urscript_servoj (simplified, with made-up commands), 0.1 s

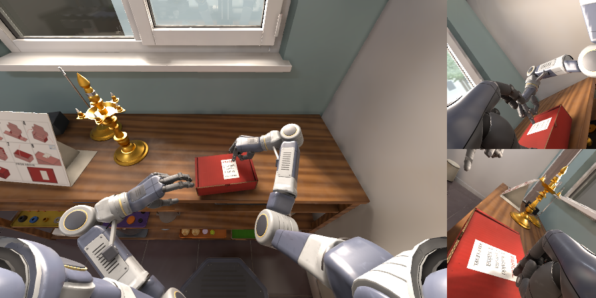R joints -20 36 37 74 42 -104 -83, 513 -45 86, 6 41 -91, 12 90 41, 0, tips 21 44 80, 17 48 125, 6 43 74, -10 40 66, -22 39 60. L joints 76 -15 -30 121 83 -110 -73, 330 127 166, 36 -65 -67, -33 58 -74, 72, tips 15 -3 125, 24 -90 126, 6 -91 125, -10 -40 66, -21 -39 59. Torso joints 596. Base. Head 0 50. Camera 110 0 633, 64 0 -77, 0 -100 0
right: servoj([-0.3504, 0.6220, 0.6520, 1.2996, 0.7316, -1.8200, -1.4460])
right: rq_move(255)
right: set_thumb([0.021, 0.044, 0.080])
right: set_index([0.017, 0.048, 0.125])
right: set_middle([0.006, 0.043, 0.074])
right: set_ring([-0.010, 0.040, 0.066])
right: set_little([-0.022, 0.039, 0.060])
left: servoj([1.3228, -0.2606, -0.5217, 2.1112, 1.4549, -1.9242, -1.2713])
left: rq_move(64)
left: set_thumb([0.015, -0.003, 0.125])
left: set_index([0.024, -0.090, 0.126])
left: set_middle([0.006, -0.091, 0.125])
left: set_ring([-0.010, -0.040, 0.066])
left: set_little([-0.021, -0.039, 0.059])
set_torso([0.596])
set_base([0.000, 0.000, 0.0000])
set_head([0.0006, 0.8724])

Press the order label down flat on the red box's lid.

right: servoj([-0.3451, 0.6146, 0.6504, 1.2825, 0.7307, -1.8092, -1.4642])
right: set_thumb([0.021, 0.044, 0.081])
right: set_index([0.017, 0.048, 0.124])
right: set_ring([-0.010, 0.040, 0.067])
left: set_thumb([0.015, -0.004, 0.124])
left: set_middle([0.007, -0.090, 0.125])
left: set_little([-0.020, -0.039, 0.059])
